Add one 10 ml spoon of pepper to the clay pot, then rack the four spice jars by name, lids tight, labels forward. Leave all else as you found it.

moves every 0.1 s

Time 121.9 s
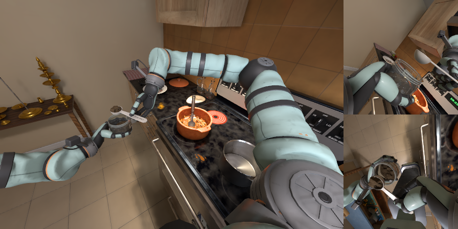C538 R473559324453515413510599512000t513532603i518541604m505543604e563531336 L461580331593510535535498406053t513494604i517427604m505429606e390533251

R524493497499493505500
R536503496499490502500
R541508495499488501500
R541510495500488500500
R541512496500489500500
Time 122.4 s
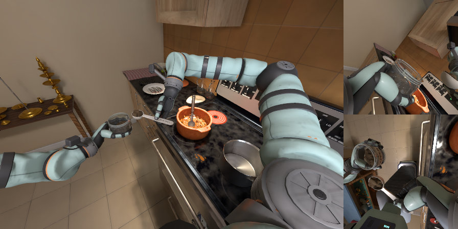C538 R493562322469512406504599512000t513532603i518541604m505543604e575533333 L461580331593510535535498406053t513494604i517427604m505429606e390533251

R540512498500491500500e522499490
R540513502500494500500
R539515506
R538517511500501499500
R536517515501505499500
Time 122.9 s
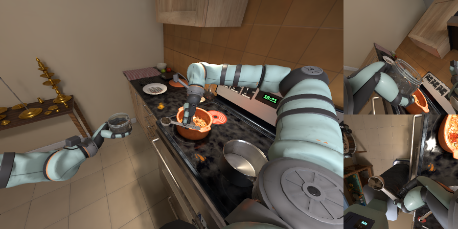C538 R515571326473512404503599511000t513532603i518541604m505543604e588534326 L461580331593510535535498406053t513494604i517427604m505429606e390533251

R534517519501508500500t504524488m499493496
R531518523500511500500
R528519525500514499500
R526518527500516499500m501496497
R525518528501517500500
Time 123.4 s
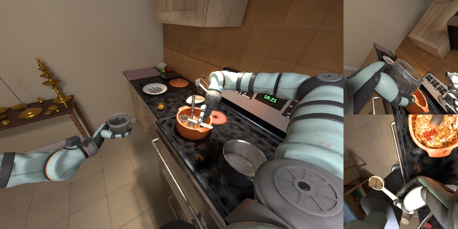C538 R531582341450512414506599510000t513532603i518541604m503543604e597536320 L461580331593510535535498406053t513494604i517427604m505429606e390533251

R524519528501518500500
R524518527500518500500
R524517527500518500500
R523518528501518499500
R523518528501518499500e499505502
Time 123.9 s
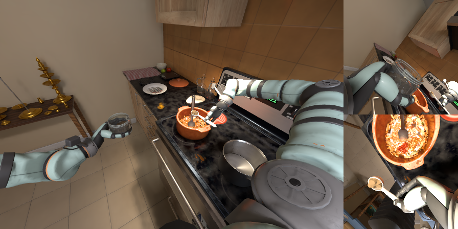C538 R544594359424512437509599508000t513532603i518541604m503544604e600539318 L461580331593510535535498406053t513494604i517427604m505429606e390533251

R523518527500518500500m501494497
R523518527500518500500
R523518528501518500500
R522517527501518499500
R519514524502516495500
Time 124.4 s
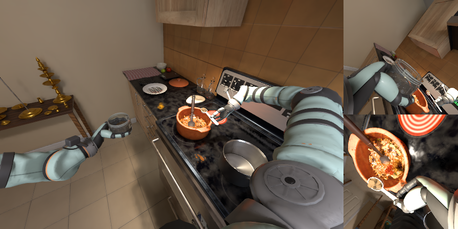C538 R556604376407513465513599505000t513532603i518541604m504544604e599544320 L461580331593510535535498406053t513494604i517427604m505429606e390533250

R515511520503514490500
R508504511504509484500
R502498502504504478500
R499495499504501476500
R498494498505500476500
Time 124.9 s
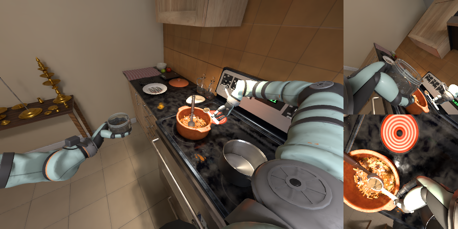C538 R560607381415548478547588509000t513532603i518541604m504544604e600540319 L461580331593510535535498406053t513494604i517427604m505429606e390533251

R497494498505501476500
R497495498504501476500
R497495498504500476500
R496495498504500476500
R495496498504501476500e486494511
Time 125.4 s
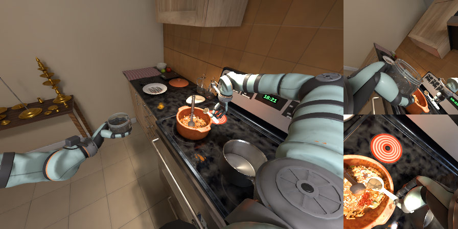C538 R559606381445582484581557514000t513532603i518541604m504544604e598535319 L461580331593510535535498406053t513494604i517427604m505429606e390533251

R496497498504501476500e483494513
R495496498504500476500
R495497497504500475500
R495498497504501475500
R495498498503501476500
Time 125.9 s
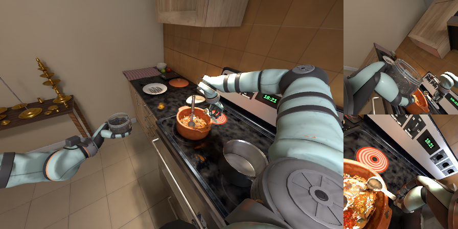C538 R558606381488599492598513516000t513532603i518541604m504544604e588533326 L461580331593510535535498406053t513494604i517427604m505429606e390533251

R495498498503500476500
R495498498504500476500
R494499497504501476500
R494500497503501476500
R494500498503500476500
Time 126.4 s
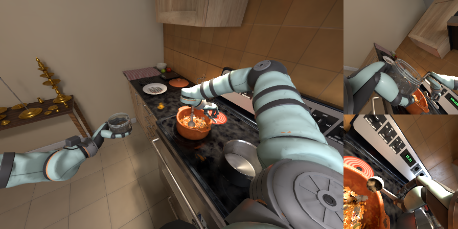C538 R557607380533594498593467514000t513532603i518541604m504544604e569532335 L461580331593510535535498406053t513494604i517427604m505429606e390533251

R494500498503500476500
R495500497504501476500t504523489i498479487m500493497
R495501497504501477500
R496501498503500481500
R497500498502500486500
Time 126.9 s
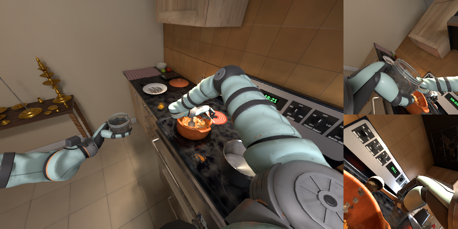C538 R556607380568573503573432510000t513532603i517541604m503543604e546537339 L461580331593510535535498406053t513494604i517427604m505429606e390533251

R499499498501500493500
hold
hold
hold
hold
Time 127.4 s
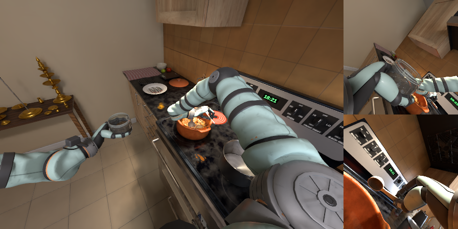C538 R556607380571571504570429510000t513532603i517541604m503543604e542538339 L461580331593510535535498406053t513494604i517427604m505429606e390533251

hold
hold
hold
hold
R500497498
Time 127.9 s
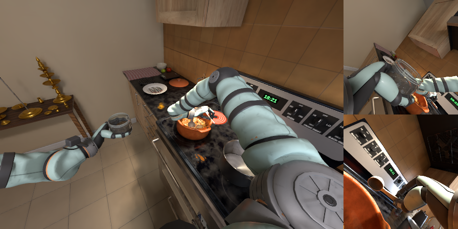C538 R556607380571571504570429510000t513532603i517541604m503543604e542538339 L461580331593510535535498406053t513494604i517427604m505429606e390533251

R502489499500500501500t503518492i498484491m500496497 L500499499500499501500t502470495i500518499m499520495
R508481501499499505500t503514495i499487493m500497498 L500501500500498502500t501474497i500515500m499519496
R523484505498496515500t502511496i499489494m500499499 L501502501501496503500t501478498i500513500m499518496
R539492508497493525500t502509497i499490495 L501503502501495504500t501480499i500511501m500517497
R552502505497491528500t502508498i500491496m501500500 L502504502501495504500t501482499i500510501m500516497
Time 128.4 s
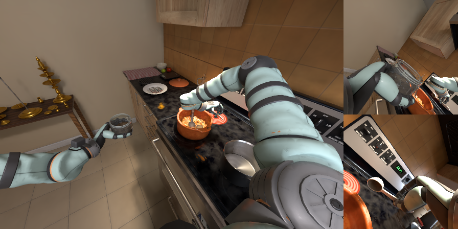C538 R568602383548587505585452519000t512530603i516541604m503544604e562530336 L461582332590514541541501409055t513495604i517426605m504429607e392532252

R558511500497489527500t502508498 L502503503501495504500t501483499
R559516496497488525500t502507498i500492496 L501503503501495504500i500510500m500515497
R558517493497487522500t502509497i498493497m500497499 L499504502500494504500t501484500
R556518490497487520500i498494498 L498505502500494504500t501485500i500509500
R556519489497488518500t502509498 L498504502501495504500
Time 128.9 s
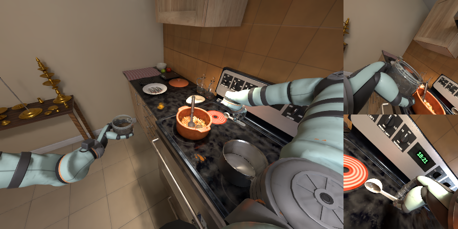C538 R597613381505600504591493542000t512530604i518540604m504544604e601532314 L460585335584520550550505413056t513496604i517426605m504429607e394532256

R557520488496488517500t502508498 L499503502501495504500
R556521488495487517500 L500504502500495504500
R553520489494488516500 L500504502500495504500t501485500i501508501
R551519490494489515500m500499500 L499503503500495504500
R542519493496491512500 L499504503500495504500m500514498
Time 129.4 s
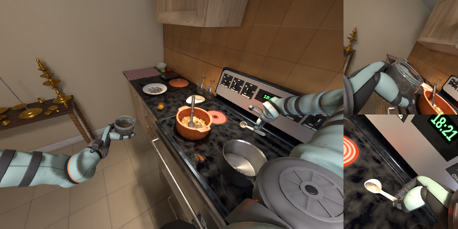C538 R626626375475596491577525559000t513530604i518540605m504544605e610534304 L460588338578526557557510418056t513496604i517426605m504429607e397532259

R530521495498493508500e493514517 L499504502501495504500
R517520497499496504500t503509497i499492497m500497499e494517516 L499504502501495504500
R506517497499499502500 L500504502500495504500
R500514498 L500504502500495504500
R499513498t502510497i497494497 L500504501500495504500
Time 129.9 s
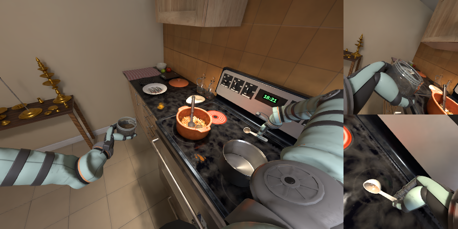C538 R632636375470595487572531562000t513529604i520538604m504543605e607541311 L460592340569532565564515424056t513496604i517426605m504430607e401533262

R499511498 L500503501500495503500
R499507498 L500501501500496502500
R499503498 L500500500500498502500
hold
R499498498
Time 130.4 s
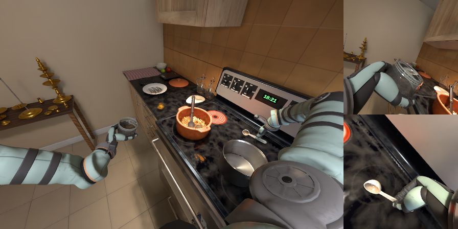C538 R632640374470595488572531562000t512529604i517538604m504543605e606543312 L460593341565534568567517427056t513496604i517426605m504430607e403534264

L499498498
hold
hold
hold
R498497499 L499498498
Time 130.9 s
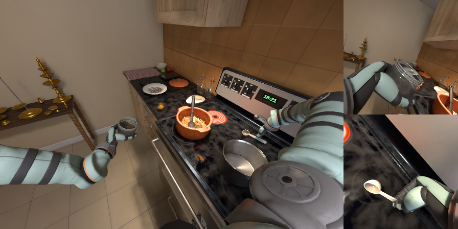C538 R632640374470595488572531562000t512529604i517538604m504543605e606543313 L460593341565534568567517427056t513496604i517426605m504430607e403534264

hold
R499497498
hold
hold
Rt502507498i500497499m500499500
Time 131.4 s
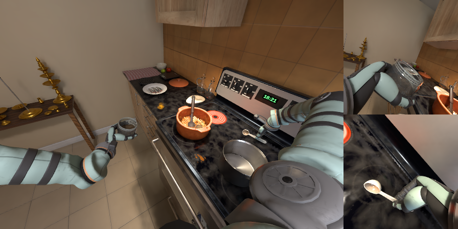C538 R632639375470595488572531562000t512528604i517538604m504543605e606543312 L459593341565534568567517427056t513496604i517426605m504430607e403534264

Rt501502500i500499500m500499500
Rt500499500i500501500m500501500
Rt500498500m500502500
Rt500498500i500502501m500503500
Rt500498500i500504501m500503500
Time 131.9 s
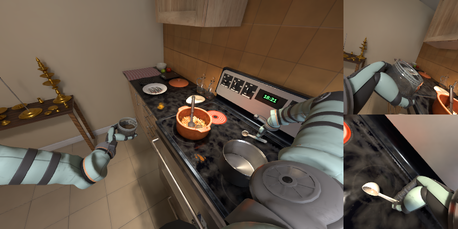C538 R632639375470595488572531562004t512525605i517539604m504545605e606543312 L459593341565534568567517427056t513496604i517426605m504430607e403534264

Rt501495499i500513502m500508500
Rt501490499i500520501m500513500
Rt501492499i500515500m500512500
Rt500497500i501512499
Rt500501500i501506499
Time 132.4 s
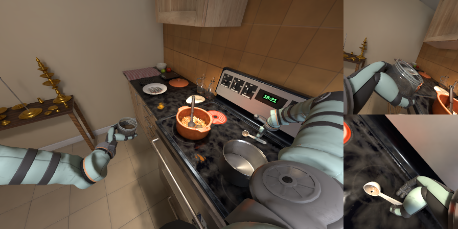C538 R632639375470595488572531562028t513517604i517557606m504559605e606543312 L459593341565534568567517427056t513496604i517426605m504430607e403534264

hold
R500497499502500498500
R503496501505500494500
R505495504506500493500
R506496506504500496500
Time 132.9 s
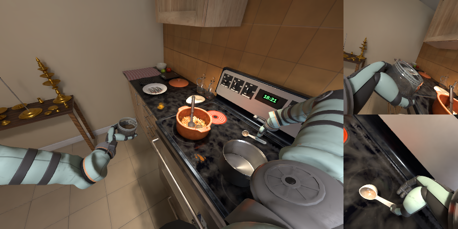C538 R634639377477597494574522564028t513519604i518559605m504559605e606542312 L459593341565534568567517427056t513496604i517426605m504430607e403534264

R507497506502500498500
R507497505502500498500
R506495503503500496500
R504490501505501493500e502495497
R500483498507501492500e506488490 L499498498
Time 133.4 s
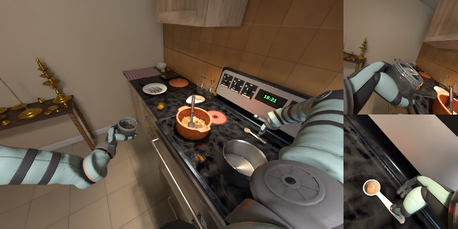C538 R638636379485599500576511564028t513519604i518559605m504559605e606542312 L459593341565534568567517427056t513496604i517426605m504430607e403534264

R494477494506500494500e509483483
R489473490505500495500
R487473488
R488478489
R493487493
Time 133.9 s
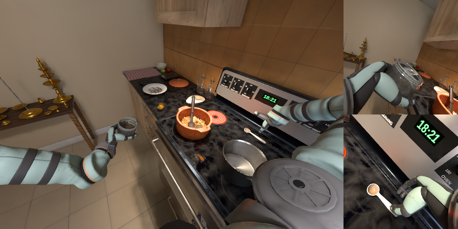C538 R633624375491599506576503565028t513519604i518559605m504559605e612533301 L459593341565534568567517427056t513496604i517426605m504430607e403534264

hold
hold
hold
hold
R499498497
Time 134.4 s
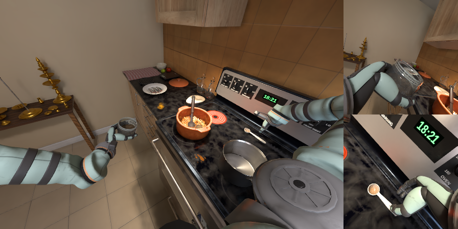C538 R632624375491599506576503565028t513519604i518559605m504559605e612533299 L459593341565534568567517427056t513496604i517426605m504430607e403534264

hold
R500498497
hold
hold
hold
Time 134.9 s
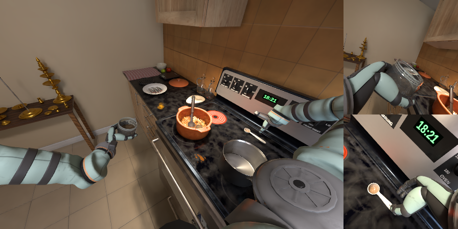C538 R632624375491599506576503565028t513519604i518559605m504559605e612533299 L459593341565534568567517427056t513496604i517426605m504430607e403534264

hold
hold
R489495499497506500500t500495500i500506500m500506500 L499498498501498500500t501481499i500511500m499515496
R476492500494514501500t500490500i500511500m500511500 L499498498502497500500t502468496i500520499m499520495
R463488501490521502500t500485500i500516500m500515500 L500499499502495499500t504455488i500529495m500524492
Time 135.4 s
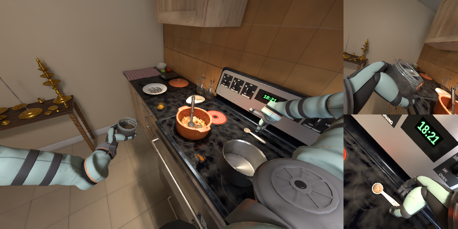C538 R625622375490600501585508553042t513512604i518567605m504567605e611533301 L459593341563533571569518430054t513496604i517427605m503430607e403535264

R453485501488526503500t500482500i500517500m500517500 L500498499502493499500t504455488m500524493
R449485501487529505500t500482500i500517500m500518501 L499498499502492500500
R449485501487529507500t500485499i500513499m500515500 L499499498503492500500i499526496
R449484500487529508500 L500498498503492500500
R450484499488529509500i500503499 L500498498503492500500
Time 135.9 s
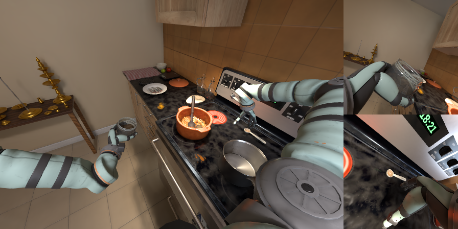C538 R598615375475596486597525498081t512490603i518588605m504589605e603535313 L459593341551529581579521442052t513494604i517428604m503430607e404540266

R450484499490529511500m500501500 L500498498503493501500
R450485499492530512500 L500498499502493501500
R450485499493530513500 L500498499503492500500
R450485499494529514500 L500499498503492500500
R451485498496529514500 L500498498503492500500
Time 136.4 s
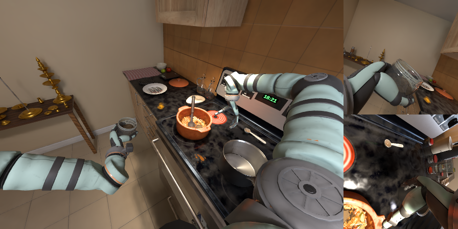C538 R570607375448585496572542444081t512490603i518589604m503590605e595536322 L458593342539526589586524455052t513494604i517428604m503430607e406547268

R452485497498528514500 L500498498502493500500
R461487497499523512500 L500499498502494501500
R472491498499517509500 L500498498502496501500
R485494499500509505500 L500498499501498500500
R495497499500503502500
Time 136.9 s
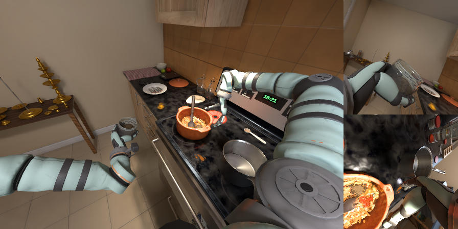C538 R554602376437576513544549425081t512489603i518589604m503590605e596536321 L458592342531524592589526463052t513494604i517428604m503430607e408553269

hold
hold
hold
hold
hold
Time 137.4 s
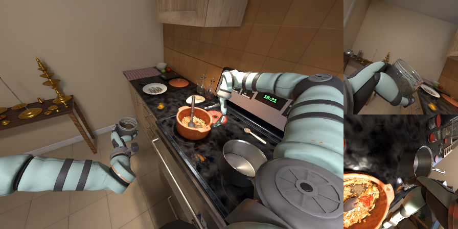C538 R554602376436576513543549424081t512489603i518589604m503590605e596536321 L458592342531524592589526463052t513494604i517428604m503430607e408553269

R500499499501500500500
hold
hold
hold
B497501496
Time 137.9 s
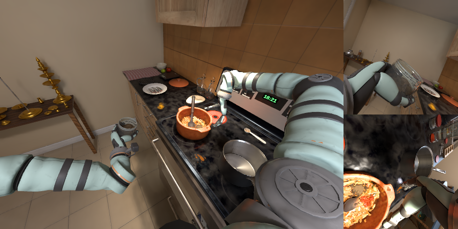C538 R554603376436576514543550425081t512489603i518589604m503590605e596536321 L458593342531524592589525463052t513494604i517428604m503430607e408553269

B489506484
B479512469
B469518454
B461523443
B456526435
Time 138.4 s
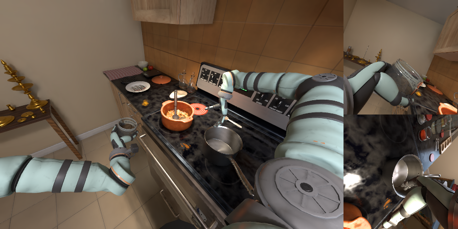C539 R554602375436576514543550425081t512489603i518589604m503590605e594536324 L458592340531524592589526463052t513494604i517428604m503430607e406553268

B455527433
B457526435
B461524442
B468519452
B478513466
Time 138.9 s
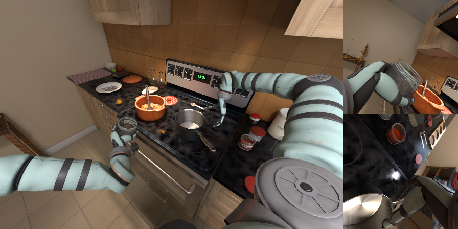C538 R554602377436576514543550425081t512490603i518589604m503590605e594537326 L458592343531523592589526463052t513494604i517428604m503430607e407553271

B489507483
B495500491
B492493483
B485488468
B477483453
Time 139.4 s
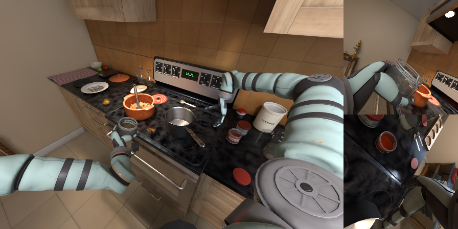C539 R555603375437576513544549425081t512489603i518589604m503590605e595536321 L459593341532524592589525463052t513494604i517428604m503430607e409553266

B471480442
B468478435
B467477434
B469478437
B473481444
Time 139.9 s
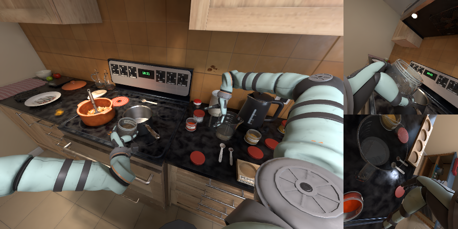C538 R553603376436575514543550425081t512489603i518589604m503590605e590536324 L457592342531524592589526463052t513494604i517428604m503430607e403553268

R494498500 B478485454
B485490469
B493495486
hold
hold
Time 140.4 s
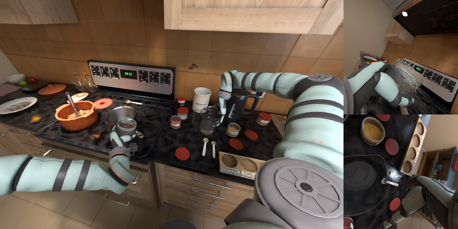C538 R553602376436576514543550425081t512489603i518589604m503590605e595537322 L457592342531523592589526463052t513494604i517428604m503430607e407553270

hold
hold
hold
hold
L500498497
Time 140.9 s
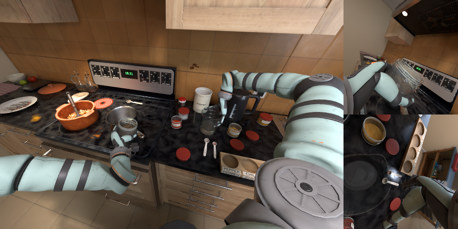C538 R554603376436576514543550425081t512489603i518589604m503590605e595536321 L458592342531524592589526463052t513494604i517428604m503430607e408553269

hold
hold
hold
hold
R488502497500502502500
